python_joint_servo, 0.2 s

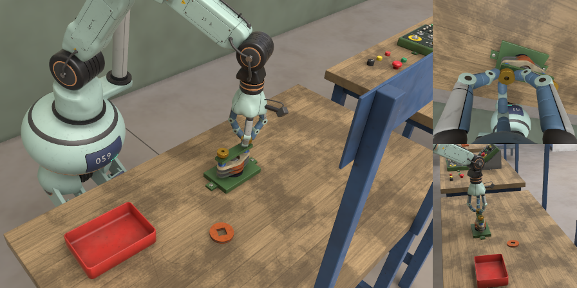R joints -16 20 89 -3 61 129, 485 135 105, 0 0 -100, -37 -93 0, 21, tips 0 -18 146, 15 16 146, -15 3 145. Torso joints 190. Base. Camera 971 -649 791, -47 63 -61, 78 62 5
arm.servo_j([-0.271, 0.340, 1.558, -0.053, 1.063, 2.245])
arm.gripper.move(0.021)
arm.move_thumb(0.000, -0.018, 0.146)
arm.move_index(0.015, 0.016, 0.146)
arm.move_middle(-0.015, 0.003, 0.145)
torso.move(0.190)
base.move(0.000, 0.000, 0.000)

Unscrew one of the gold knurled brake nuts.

arm.servo_j([-0.269, 0.340, 1.554, -0.052, 1.066, 1.980])
arm.gripper.move(0.007)
arm.move_thumb(0.000, -0.013, 0.144)
arm.move_index(0.011, 0.009, 0.143)
arm.move_middle(-0.010, 0.002, 0.142)
